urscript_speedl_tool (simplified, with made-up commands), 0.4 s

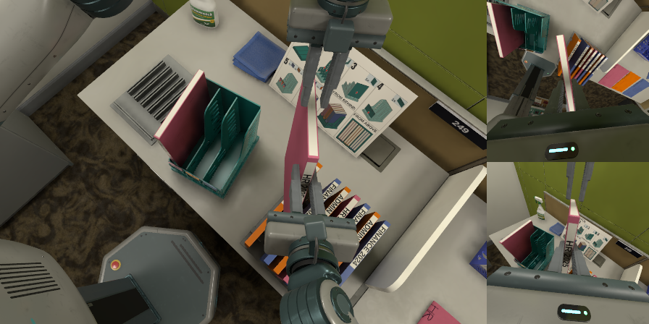R 109 583 140, 8 58 81, 100 0 -10, 18. L 121 513 256, -3 94 -34, 100 0 -10, 22. Camera 1139, 0 96 27, 100 0 0

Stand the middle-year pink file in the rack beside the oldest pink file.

right: speedl(in_tool([0.002, -0.003, 0.002, 0.00, 0.00, 0.00]), a=5)
right: rq_move(255)
left: speedl(in_tool([0.002, -0.004, -0.001, 0.00, 0.00, 0.00]), a=5)
left: rq_move(212)
